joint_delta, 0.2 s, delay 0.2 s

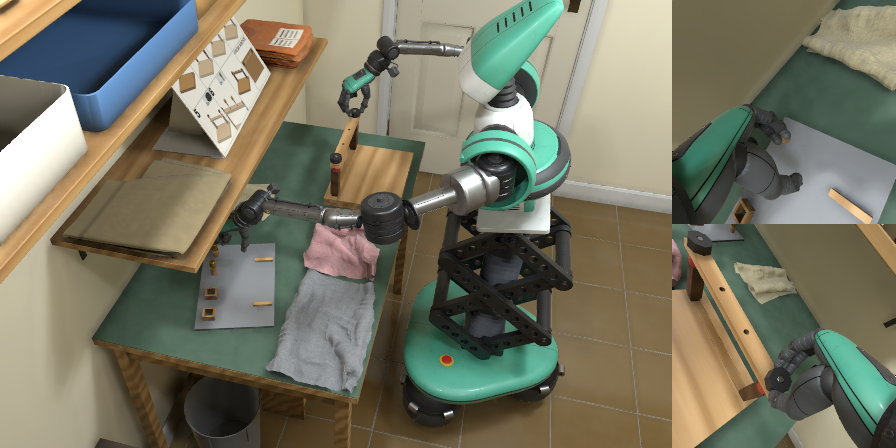R joints 55 73 -37 118 79 -66 7, 503 -248 174, 1 1 -100, 85 53 2, 27, tips 15 24 124, 24 67 126, 6 66 125, -9 40 58, -21 40 52. L joints 96 44 -98 57 96 -41 -4, 707 321 66, 0 0 -100, -96 26 0, 47, tips 15 -16 125, 23 -77 125, 6 -78 125, -10 -40 66, -21 -39 60. Torso joints 198. Base. Camera 133 1469 1286, 18 -72 -67, -97 -25 0

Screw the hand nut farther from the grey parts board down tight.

R519504471546384472711484t504536486i496479493m500483492r499501499l500501499 L500499500500500500501501t500500500m500500500r500500500l500500500 B500500500
